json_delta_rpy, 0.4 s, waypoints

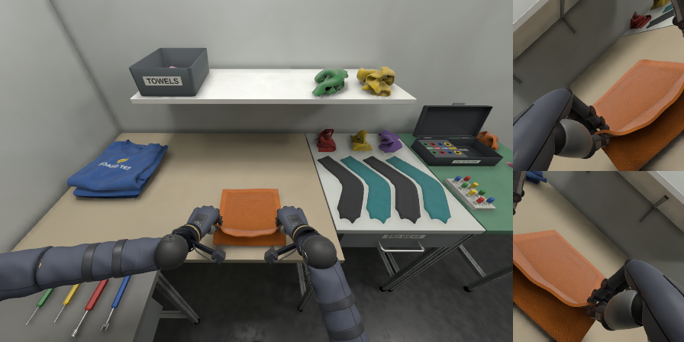R 485 -80 84, 34 9 -94, 90 24 35, 0, tips 16 39 125, 22 51 126, 4 49 126, -13 47 121, -28 49 109. L 487 128 83, 34 -10 -94, -90 26 -35, 0, tips 15 -39 125, 22 -53 126, 4 -50 127, -13 -47 122, -28 -49 109. Base. Head 0 43. Camera 133 0 656, 73 0 -68, 0 -100 0

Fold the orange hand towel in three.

{"right": {"position": {"x": 43.2, "y": 0.6, "z": -32.9}, "rotation": {"roll": -4.3, "pitch": 16.2, "yaw": -0.6}, "thumb": {"thumb_x": 3.6, "thumb_y": 37.3, "thumb_z": -19.6}, "index": {"index_x": -3.1, "index_y": -19.5, "index_z": -9.2}, "middle": {"middle_x": 0.5, "middle_y": -11.4, "middle_z": -6.6}, "ring": {"ring_x": 0.0, "ring_y": 0.8, "ring_z": 0.0}, "little": {"little_x": 0.1, "little_y": 0.7, "little_z": 0.0}}, "left": {"position": {"x": 43.7, "y": 0.3, "z": -32.2}, "rotation": {"roll": 4.8, "pitch": 16.1, "yaw": 0.6}, "thumb": {"thumb_x": 5.5, "thumb_y": -38.5, "thumb_z": -20.4}, "index": {"index_x": -3.0, "index_y": 21.5, "index_z": -10.2}, "middle": {"middle_x": 0.7, "middle_y": 13.2, "middle_z": -7.4}, "little": {"little_x": 0.0, "little_y": -0.8, "little_z": 0.0}}, "base": {"forward": -0.1, "left": 0.0, "turn_left": 0.0}, "head": {"pan": 0.2, "tilt": 0.0}}
